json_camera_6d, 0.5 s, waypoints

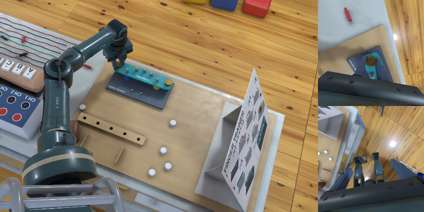R 115 392 812, -7 50 87, 31 83 -45, 110. L -169 -176 1400, -8 48 87, 84 -44 32, 27. Base. Camera 1217, 7 -50 -87
{"right": {"position": [0.115, 0.392, 0.812], "rotation": [0.948, -0.240, 0.211, 0.312, 0.835, -0.454], "gripper": 0.110}, "left": {"position": [-0.169, -0.176, 1.400], "rotation": [-0.540, -0.756, 0.370, 0.838, -0.442, 0.320], "gripper": 0.027}, "base": [0.000, 0.000, 0.000]}

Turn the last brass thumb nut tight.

{"right": {"position": [0.115, 0.392, 0.812], "rotation": [0.948, -0.240, 0.211, 0.312, 0.835, -0.454], "gripper": 0.110}, "left": {"position": [-0.170, -0.176, 1.400], "rotation": [-0.533, -0.759, 0.374, 0.843, -0.436, 0.317], "gripper": 0.042}, "base": [0.000, 0.000, 0.000]}
